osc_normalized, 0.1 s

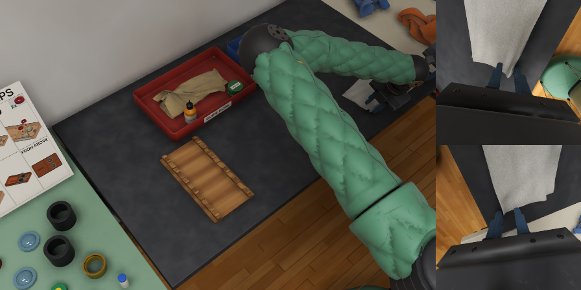R 514 -514 26, 31 0 -95, 95 0 31, 26. L 531 -278 27, 31 0 -95, -95 0 -31, 26. Base. Camera 106 683 1091, 46 -37 -81, -62 -78 0

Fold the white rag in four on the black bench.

[-0.002, -0.005, 0.001, 0.000, 0.000, 0.000, 0.53, 0.000, 0.000, 0.000, 0.000, 0.000, 0.000, 0.53, 0.000, 0.000, 0.000]
